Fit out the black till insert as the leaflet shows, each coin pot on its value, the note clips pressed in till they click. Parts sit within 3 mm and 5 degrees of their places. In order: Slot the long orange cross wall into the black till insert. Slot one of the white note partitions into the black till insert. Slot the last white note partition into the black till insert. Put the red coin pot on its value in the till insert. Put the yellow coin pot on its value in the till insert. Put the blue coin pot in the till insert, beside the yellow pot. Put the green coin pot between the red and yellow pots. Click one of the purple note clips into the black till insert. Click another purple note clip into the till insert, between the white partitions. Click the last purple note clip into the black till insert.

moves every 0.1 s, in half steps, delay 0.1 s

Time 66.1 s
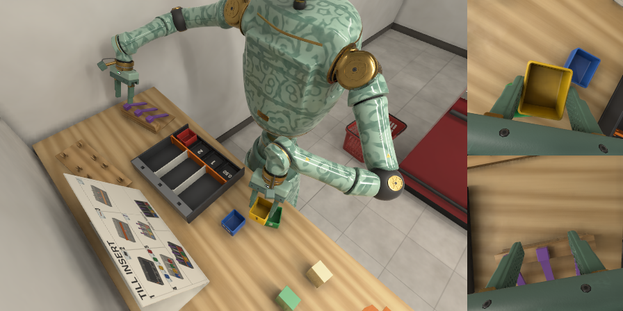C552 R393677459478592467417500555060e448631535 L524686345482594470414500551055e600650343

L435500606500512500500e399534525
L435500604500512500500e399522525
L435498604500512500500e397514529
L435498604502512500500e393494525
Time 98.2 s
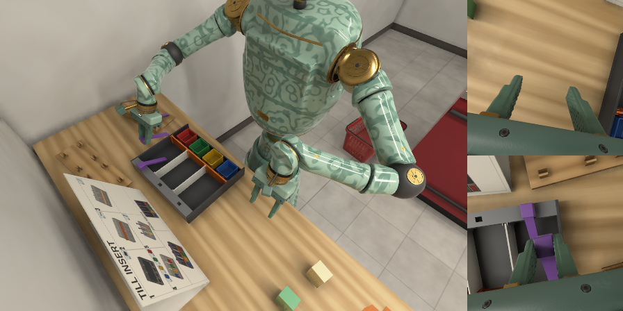C552 R428680399478594474424500565023e445644480 L527678338477594475427500568061e610634337

R551502387498506500500
R547508393498506500500
R536534421498506500500
R525560451
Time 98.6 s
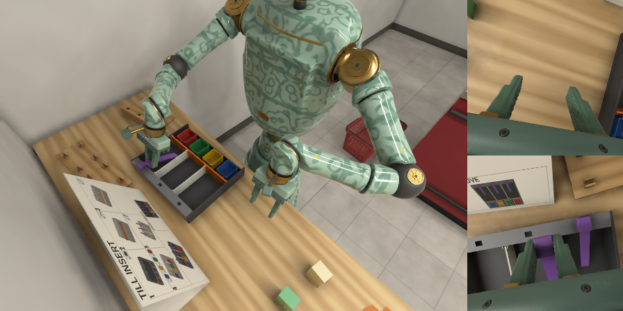C552 R438681375477594475427500568023e455643459 L527678338477594475427500568061e610634337

R509562480
R502546496
R500526504
hold
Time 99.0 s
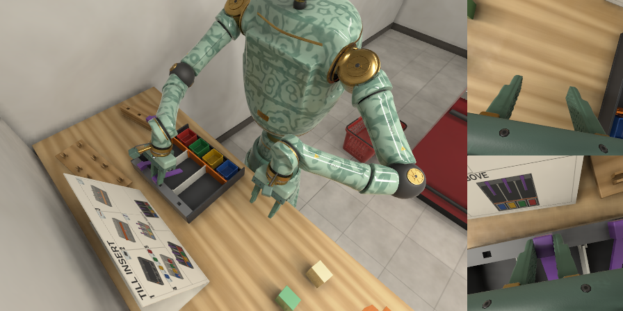C552 R440693370477594474428501569023e458646457 L527678338477594475427500568061e610634337

hold
hold
hold
R500508504
R502518506500502500500
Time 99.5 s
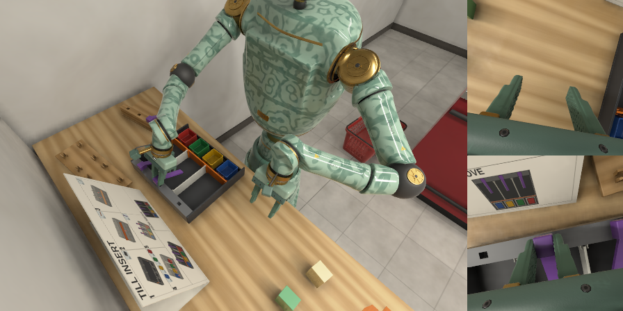C552 R440694371477594474427501569023e458646457 L527678338477594475427500568061e611634337

R502520504
R500516502
R500514500
R500514500
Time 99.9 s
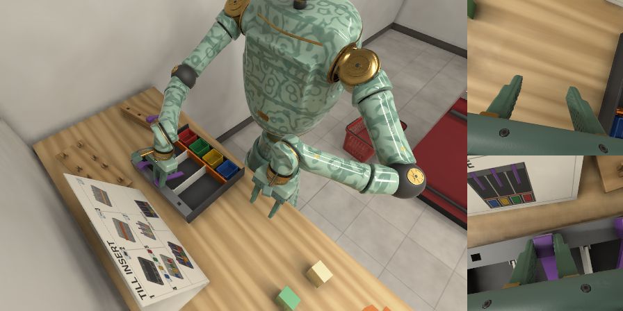C552 R440698371476594474428501569023e459648457 L527678338477594475427500568061e611634337

R500516500
R500516500
R498522500
R498526500
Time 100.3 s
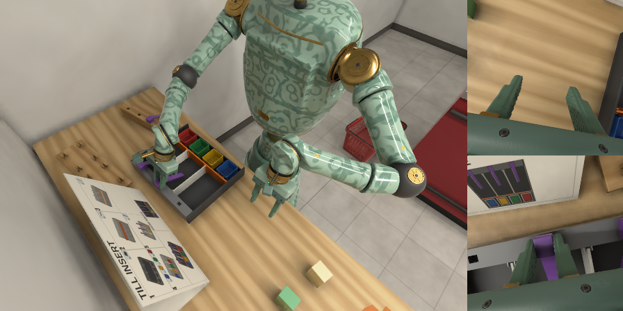C552 R440699371476593474428501569023e460648457 L527678338477594475427500568061e610634337

R498526498
hold
hold
R498516500
R500508502
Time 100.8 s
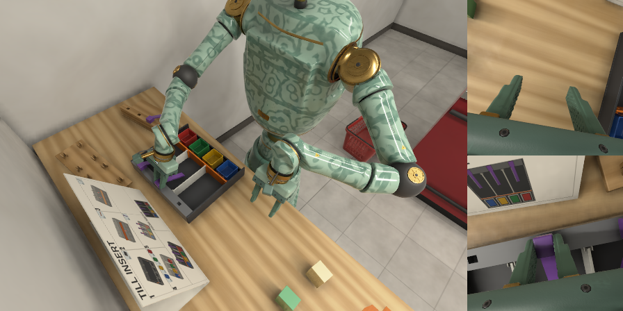C552 R440699371476594474428501570023e460648457 L527678338477594475427500568061e610634337

R500502502
R500498502
hold
hold
hold
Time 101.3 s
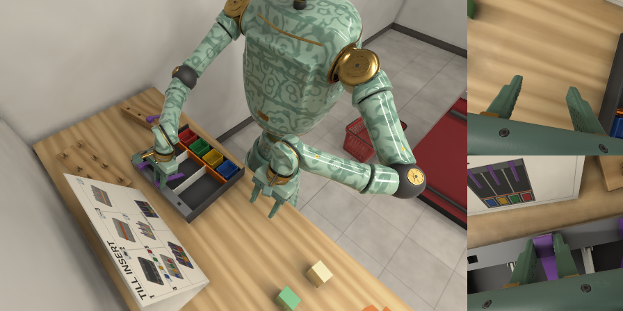C552 R440699371476594474428501570023e459649457 L527678338477594475427500568061e611634337

hold
R502496502500500500513
hold
hold
R500500500
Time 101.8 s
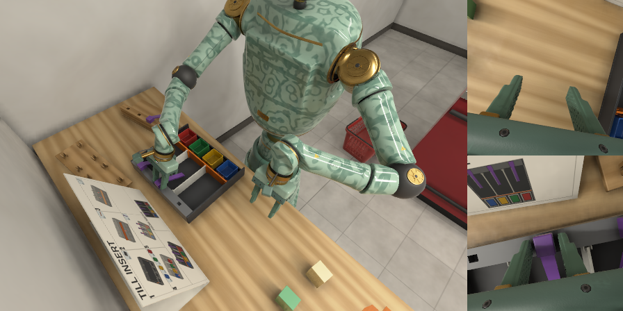C552 R440699371476594474428501570036e459649458 L527678338477594475427500568061e611634337

R500492502
R498476506
R493462524500498500500
R487460552500496500500
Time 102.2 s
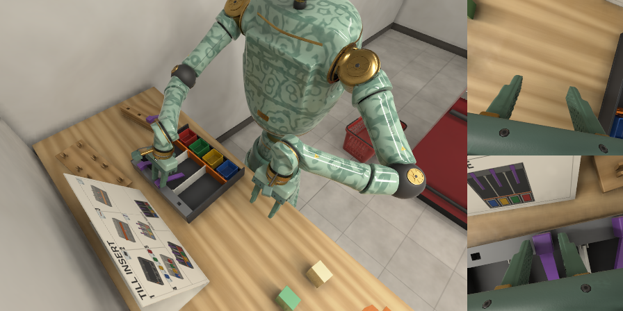C552 R440695372476594474428501569036e459648458 L527678338477594475427500568061e611634337

R478468581500494500500
R473484603498494500500
R471496615498494500512
R469498617500492500500
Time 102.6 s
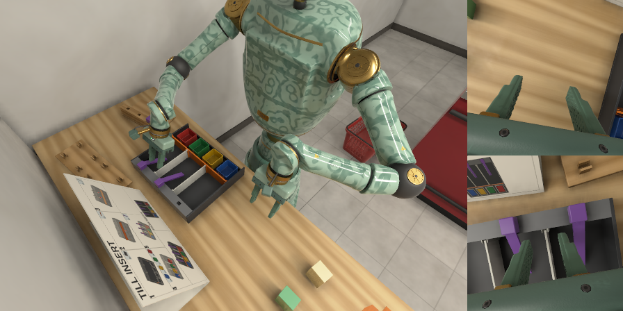C552 R434690394477593471425502566046e449650481 L527678338477594475427500568061e611634337

R469498615500492500500
R469498617500494500500
R471498619500494500500
R471498617500492500500
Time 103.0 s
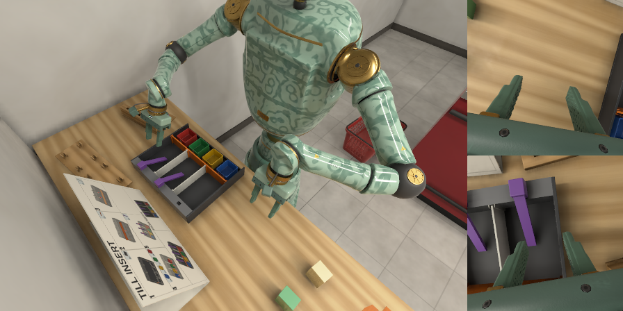C552 R428689419478593470421501562048e446647507 L527678338477594475427500568061e611634337

R469500615500492500500
R469498617500492500500
R473498609498494502500
R475498599498494502500
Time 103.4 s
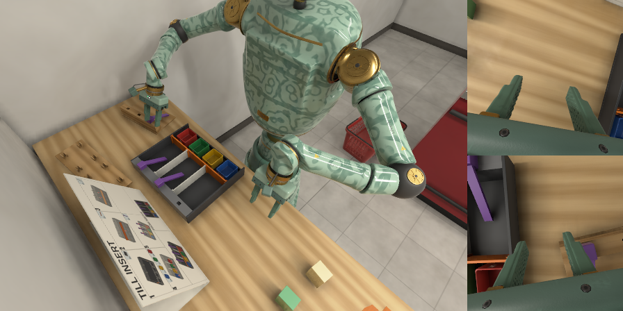C552 R422689443478592467418501557048e448636532 L527678338477594475427500568061e611634337

R480498579
R485498552500498500500
R493498530500498500500
hold
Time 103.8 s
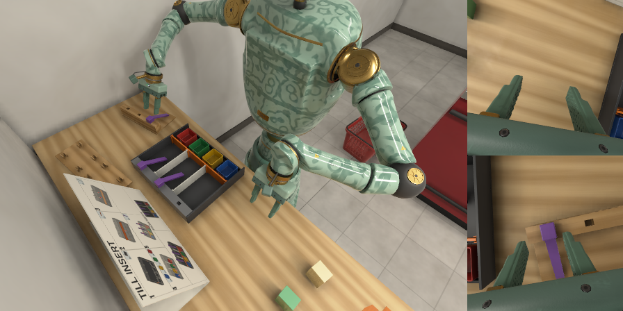C552 R419688456479592466416501555048e451625543 L527678338477594475427500568061e611634337

R500500504
R500500500
hold
R498508496
R494522490
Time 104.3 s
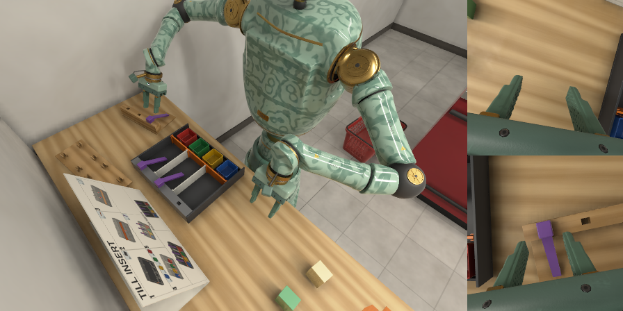C552 R419689456479592466416501555048e451625543 L527678338477594475427500568061e611634337

R492536486502500500500
R490542484
R492540486
R494530490
